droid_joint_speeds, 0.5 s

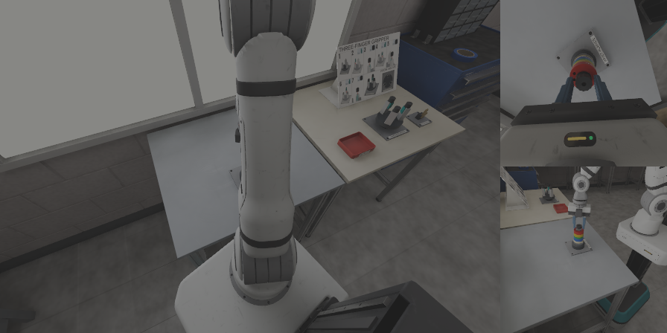R joints 35 18 131 0 31 99, 373 -217 151, 0 0 -100, -72 69 0, 39. Torso joints 532. Camera -19 102 755, 46 -38 -80, -64 -77 0

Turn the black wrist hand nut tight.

[0.01, 0.00, 0.00, 0.02, 0.00, -2.09, 0.65, 0.000]
